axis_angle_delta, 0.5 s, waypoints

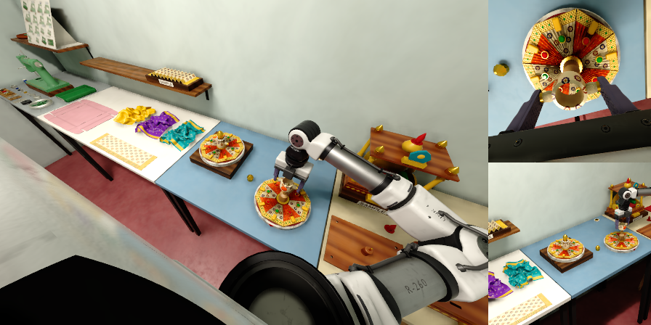R 623 58 946, -1 0 -100, -10 -99 0, 82. Base. Camera 239 37 1448, 59 31 -74, 47 -88 0

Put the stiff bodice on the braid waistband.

position: 0.0 -0.4 -3.9; rotation: 0.04 -0.05 1.00 4.7; gripper: 7.2
base: 0.0 0.0 0.0
